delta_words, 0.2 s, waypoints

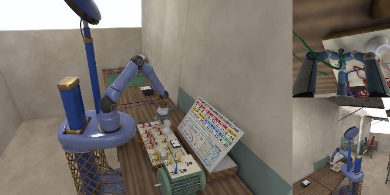R 136 838 1113, 0 100 0, -40 0 -92, 7, tips 0 -13 133, 10 8 133, -7 6 131. Base. Camera 909, 0 48 88, 100 -1 0

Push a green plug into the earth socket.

R right 1 down 2 tipaway 0 close 7t500507496i494494495m503496497 B500500500
